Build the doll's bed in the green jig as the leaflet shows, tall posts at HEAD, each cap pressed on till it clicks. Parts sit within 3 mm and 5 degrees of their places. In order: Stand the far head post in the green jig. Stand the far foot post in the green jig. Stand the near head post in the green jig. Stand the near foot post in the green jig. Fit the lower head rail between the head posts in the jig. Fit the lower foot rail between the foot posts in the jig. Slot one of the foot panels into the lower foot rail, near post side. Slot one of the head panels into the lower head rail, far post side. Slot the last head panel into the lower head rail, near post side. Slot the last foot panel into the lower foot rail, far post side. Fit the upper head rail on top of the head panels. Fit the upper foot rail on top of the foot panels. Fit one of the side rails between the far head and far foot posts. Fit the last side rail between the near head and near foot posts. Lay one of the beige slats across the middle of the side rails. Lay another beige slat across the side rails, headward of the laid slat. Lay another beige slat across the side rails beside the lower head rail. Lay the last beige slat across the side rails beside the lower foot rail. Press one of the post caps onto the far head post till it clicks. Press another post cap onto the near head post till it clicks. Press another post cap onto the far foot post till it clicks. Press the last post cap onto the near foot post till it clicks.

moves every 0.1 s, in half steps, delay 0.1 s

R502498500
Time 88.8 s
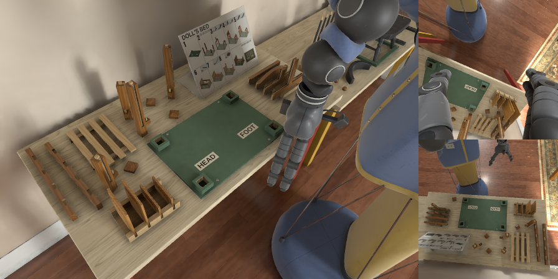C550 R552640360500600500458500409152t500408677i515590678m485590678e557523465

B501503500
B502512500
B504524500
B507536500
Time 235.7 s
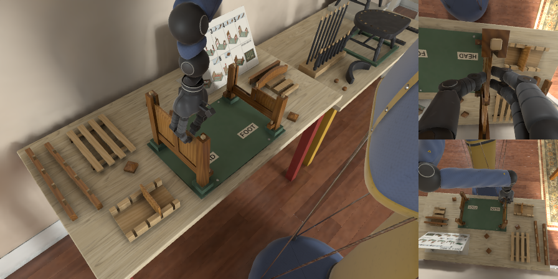C550 R487673402492600496428492431002t500487676i515511677m485511678e532538494

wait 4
Rt500520490i500485494m500481491
Rt500510496i500493497m500491496
Rt500499500i500501500m500500501
Rt500498500i500501500m500501500
Rt500498500i500502500m500502500
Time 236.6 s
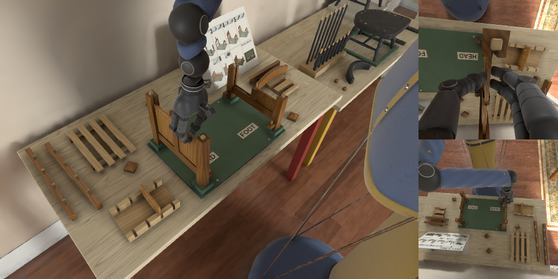C550 R487673402492600496428492431004t500486676i515512678m485512679e532538494

Rt500497499i500503499m500504499
Rt500495500i500505500m500507499
Rt500496500
Rm500503500
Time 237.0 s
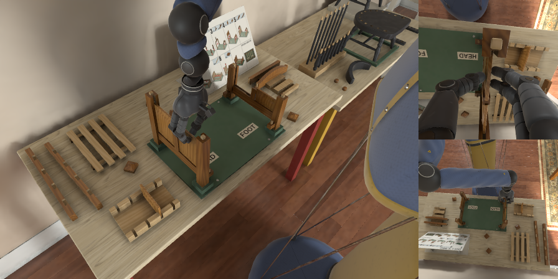C550 R487673402492600496428492431011t500482676i515516677m485516678e532538494

R501486496
R499468496t500499500i500502500m500501500
R489456491t500498500i500503500m500502500
R473456479500502500500
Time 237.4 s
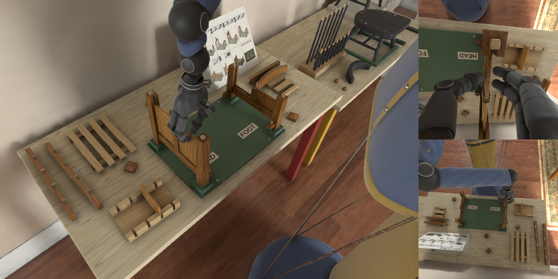C550 R487670402492600496428492431017t500479676i515519678m485519678e532536494

R453472462e469486466
R434490444500502498500e452498446
R427510433500504498500e445518433
R430528429
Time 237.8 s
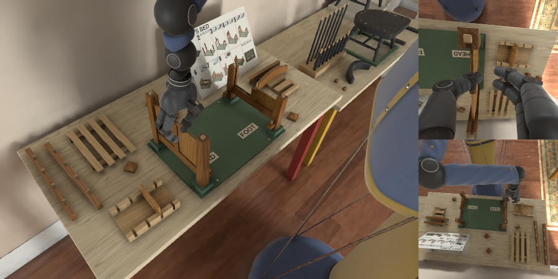C550 R479664397492600496428492431020t500478676i515521678m485521678e525532487

R438546429498504500500e453546432
R443552433e457546431
R452564440498502502500e463556434
R459578449498502502500e472562443
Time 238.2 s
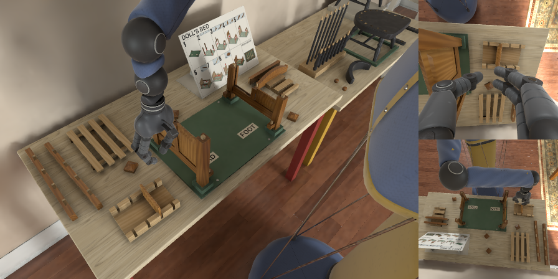C550 R463673380494600496425493434021t500478676i515521678m485521678e514540470

R469590462498504502500
R478594473
R487588481
R495576491e499554476
